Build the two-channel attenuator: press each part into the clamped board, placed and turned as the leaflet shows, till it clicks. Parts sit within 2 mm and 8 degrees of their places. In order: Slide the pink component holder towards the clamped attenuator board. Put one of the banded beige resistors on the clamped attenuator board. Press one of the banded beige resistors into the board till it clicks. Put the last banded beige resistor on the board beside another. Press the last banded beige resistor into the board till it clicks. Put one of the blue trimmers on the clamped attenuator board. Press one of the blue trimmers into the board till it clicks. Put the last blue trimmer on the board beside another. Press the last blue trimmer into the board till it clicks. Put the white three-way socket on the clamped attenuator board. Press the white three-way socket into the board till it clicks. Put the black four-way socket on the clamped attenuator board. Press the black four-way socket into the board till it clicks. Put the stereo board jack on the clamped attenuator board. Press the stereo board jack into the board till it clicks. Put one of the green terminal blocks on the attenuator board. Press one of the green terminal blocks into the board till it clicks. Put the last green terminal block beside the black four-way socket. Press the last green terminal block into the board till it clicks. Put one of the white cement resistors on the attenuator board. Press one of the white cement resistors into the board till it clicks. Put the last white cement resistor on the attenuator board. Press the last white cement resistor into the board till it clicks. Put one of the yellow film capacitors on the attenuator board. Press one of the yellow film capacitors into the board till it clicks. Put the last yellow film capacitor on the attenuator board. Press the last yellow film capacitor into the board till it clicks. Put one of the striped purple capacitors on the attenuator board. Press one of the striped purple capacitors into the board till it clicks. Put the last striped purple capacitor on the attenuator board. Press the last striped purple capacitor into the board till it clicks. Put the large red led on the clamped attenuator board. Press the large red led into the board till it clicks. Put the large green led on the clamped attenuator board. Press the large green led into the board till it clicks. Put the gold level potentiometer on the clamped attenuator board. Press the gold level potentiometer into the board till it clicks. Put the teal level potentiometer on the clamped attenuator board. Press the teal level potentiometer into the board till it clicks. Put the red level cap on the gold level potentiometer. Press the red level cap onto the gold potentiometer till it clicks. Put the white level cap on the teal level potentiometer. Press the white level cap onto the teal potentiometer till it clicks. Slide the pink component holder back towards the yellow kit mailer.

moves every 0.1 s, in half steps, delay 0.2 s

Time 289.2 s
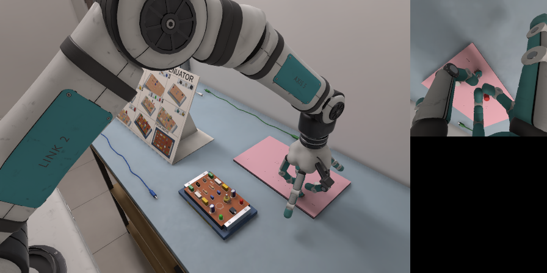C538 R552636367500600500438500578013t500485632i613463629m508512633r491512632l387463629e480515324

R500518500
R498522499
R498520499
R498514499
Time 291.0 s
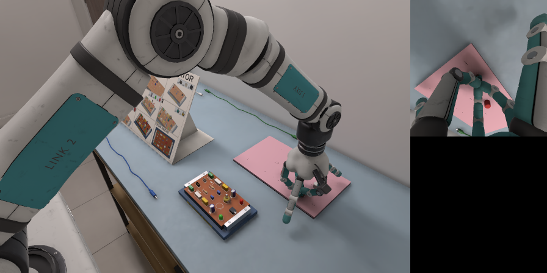C538 R552642367500600500438500578000t500493634i613463629m505506635r494506635l388463630e482518325

R498496499i495502504m498498497r502498498l505501504
R498482499i495502504l505502504
R497466498i495502504l505502504
R489456496i495501503l505502504
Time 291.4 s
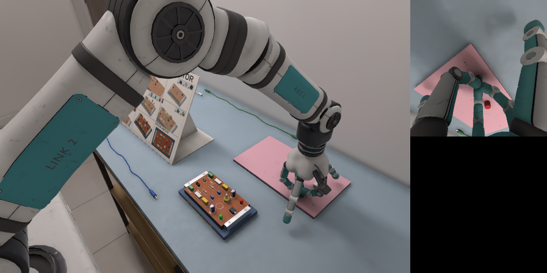C538 R552642367500600500438500578001t500493632i606466635m505506633r494507633l394466635e482517325

R480450495i496501503m498498498
R471454494i498500501l502500501
R463464492
R452472490i501500500l499500499
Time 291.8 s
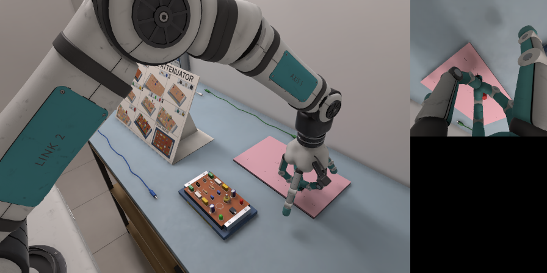C538 R549632366500600500438500579001t500493632i601467638m506506633r494507633l399467639e477510322

R444478488
R435484487
R425490486
R406494482i501500499m499498498
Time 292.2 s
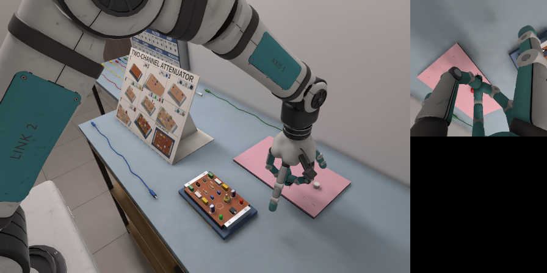C538 R538627364500600500438500578001t500493632i602467638m506506633r494507633l399467638e468502320

R391498480
R388500478
R392504478i499500500r501498498
R409510481
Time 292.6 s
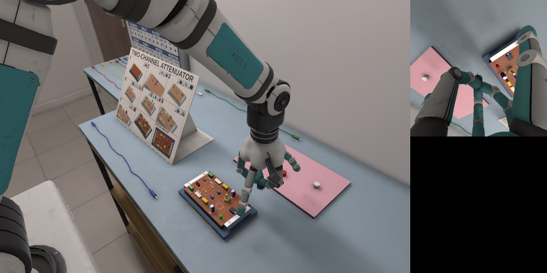C538 R517626361501600500438500579001t500493632i602467638m506506633r494507633l399467638e455493315

R428514485
R453522489
R475528492
R490526497
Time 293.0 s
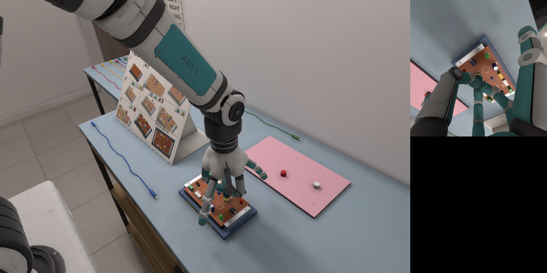C538 R498629358501600500438500578001t500493632i601467638m506506633r494507633l399467638e448489313

R498520499
R499510497
R499502497
hold
